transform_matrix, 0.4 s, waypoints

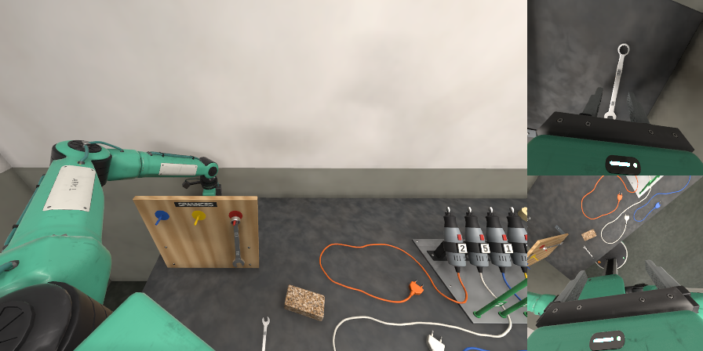R 396 -151 656, 0 0 -100, 0 -100 0, 110. L 589 556 32, 0 1 -100, 82 57 0, 46. Base. Head 29 35. Camera 132 44 658, 71 40 -58, 48 -87 0
right matrix: 1.000 -0.001 -0.003 0.396 -0.001 -1.000 -0.003 -0.151 -0.003 0.003 -1.000 0.656; gripper: 0.110
left matrix: -0.566 0.824 -0.002 0.589 0.824 0.566 0.009 0.556 0.008 0.003 -1.000 0.032; gripper: 0.046
base: 0.000 0.000 0.000
head: 0.506 0.610

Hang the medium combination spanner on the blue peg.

right matrix: 1.000 -0.001 -0.003 0.396 -0.001 -1.000 -0.002 -0.151 -0.003 0.002 -1.000 0.656
left matrix: -0.567 0.824 -0.001 0.589 0.824 0.567 0.009 0.557 0.008 0.005 -1.000 0.012
head: 0.504 0.608
